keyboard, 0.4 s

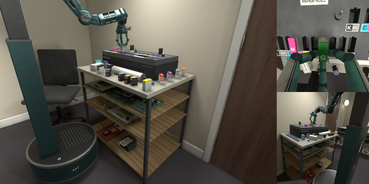R -134 107 1303, 2 99 14, 27 13 -96, 22, tips 0 -19 152, 18 10 152, -16 9 152. Base. Camera 1107, 1 38 92, 100 -2 0

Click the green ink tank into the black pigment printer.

> f6 x15
